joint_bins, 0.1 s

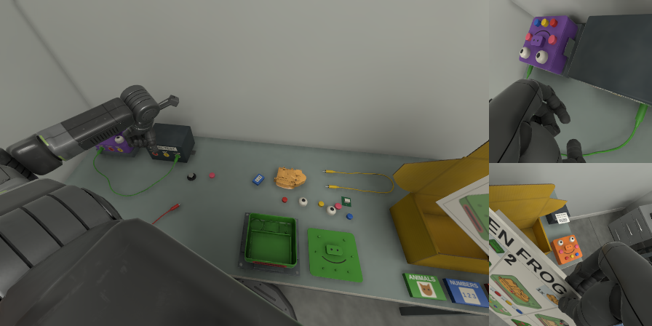R joints 161 67 -114 98 -80 115 -125, 318 -405 572, -19 11 -97, 84 -49 -23, 0, tips 15 41 124, 21 53 125, 4 52 124, -13 50 123, -27 51 108. L joints -18 71 14 110 46 -100 88, 291 546 146, -19 -16 -97, -18 -97 19, 11, tips 18 -29 106, 17 -66 108, 7 -43 74, -10 -41 66, -21 -39 60. Torso joints 379. Base. Head 30 52. Camera 56 38 664, 53 31 -79, 50 -87 0

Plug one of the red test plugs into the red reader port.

128 127 128 127 128 128 128 0 128 128 128 128 128 128 128 128 128 128 128 128 128 128 128 114 123 141 131 122 127 143 30 128 128 128 128 128 128 128 128 128 128 128 128 128 128 128 127 128 128 128 128 128
